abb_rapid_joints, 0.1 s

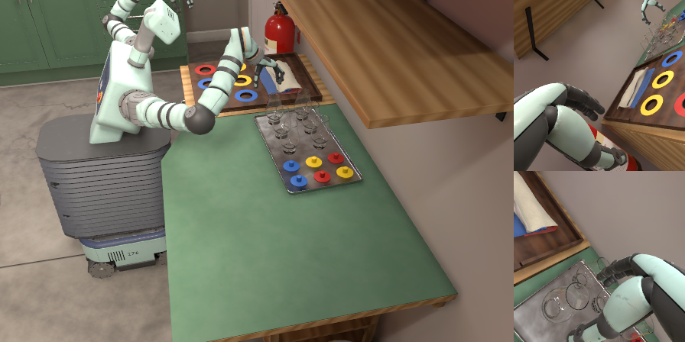R joints 117 86 -47 102 125 -111 72, 605 -259 178, 0 -1 -100, 99 17 0, 72, tips 13 -3 104, 18 81 106, 3 82 105. L joints 145 143 -70 118 162 -88 10, 395 390 221, 34 -25 -91, -73 53 -43, 52, tips 13 -7 105, 18 -71 106, 4 -72 106. Torso joints 31. Base. Camera 254 -1572 943, 17 74 -65, 97 -23 0
T_ROB_R: MoveAbsJ [116.9,85.9,-47.4,102.1,124.9,-110.6,72.0], vmax, fine, tool0;
T_ROB_R: g_MoveTo 72.0;
T_ROB_R: Set_thumb [12.5,-2.9,104.4];
T_ROB_R: Set_index [18.1,81.5,105.5];
T_ROB_R: Set_middle [3.2,81.8,105.0];
T_ROB_L: MoveAbsJ [144.9,142.7,-70.1,117.7,162.4,-88.5,9.6], vmax, fine, tool0;
T_ROB_L: g_MoveTo 51.8;
T_ROB_L: Set_thumb [12.5,-7.1,104.6];
T_ROB_L: Set_index [17.9,-71.4,105.9];
T_ROB_L: Set_middle [3.5,-71.6,105.6];
Set_torso [30.6];
Set_base [0.0,0.0,0.0];

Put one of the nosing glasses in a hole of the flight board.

T_ROB_R: MoveAbsJ [117.1,85.2,-47.7,101.8,124.6,-110.9,72.4], vmax, fine, tool0;
T_ROB_R: g_MoveTo 71.7;
T_ROB_R: Set_thumb [12.7,-2.1,104.5];
T_ROB_R: Set_index [18.0,80.8,105.5];
T_ROB_R: Set_middle [3.2,81.4,105.0];
T_ROB_L: MoveAbsJ [144.9,142.7,-70.9,117.3,162.3,-88.4,9.0], vmax, fine, tool0;
T_ROB_L: g_MoveTo 51.9;
T_ROB_L: Set_thumb [12.6,-6.8,104.6];
T_ROB_L: Set_index [17.9,-71.5,105.9];
T_ROB_L: Set_middle [3.6,-71.8,105.6];
Set_base [-6.7,-46.7,5.0];
